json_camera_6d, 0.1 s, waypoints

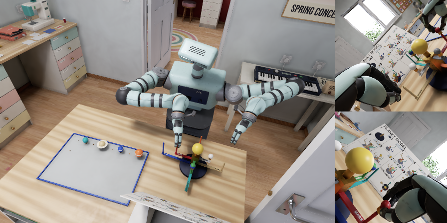R 46 153 961, -8 92 38, -10 37 -92, 11, tips 13 28 104, 20 51 105, 6 51 105. L 307 140 947, -26 88 41, 50 -24 83, 0, tips 13 -35 104, 20 -42 105, 5 -41 105. Base. Camera 888, 7 -74 -67
{"right": {"position": [0.046, 0.153, 0.961], "rotation": [0.991, 0.114, -0.066, -0.104, 0.371, -0.923], "gripper": 0.011, "thumb": [0.013, 0.028, 0.104], "index": [0.020, 0.051, 0.105], "middle": [0.006, 0.051, 0.105]}, "left": {"position": [0.307, 0.140, 0.947], "rotation": [-0.828, -0.417, 0.375, 0.499, -0.242, 0.832], "gripper": 0.000, "thumb": [0.013, -0.035, 0.104], "index": [0.020, -0.042, 0.105], "middle": [0.005, -0.041, 0.105]}, "base": [0.000, 0.000, 0.000]}

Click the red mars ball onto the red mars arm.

{"right": {"position": [0.046, 0.154, 0.963], "rotation": [0.991, 0.114, -0.066, -0.104, 0.372, -0.923], "gripper": 0.000, "thumb": [0.014, 0.038, 0.101], "index": [0.019, 0.045, 0.103], "middle": [0.005, 0.046, 0.103]}, "left": {"position": [0.307, 0.140, 0.947], "rotation": [-0.828, -0.416, 0.376, 0.500, -0.242, 0.832], "gripper": 0.000, "thumb": [0.013, -0.038, 0.103], "index": [0.019, -0.040, 0.104], "middle": [0.005, -0.039, 0.104]}, "base": [0.000, 0.000, 0.000]}
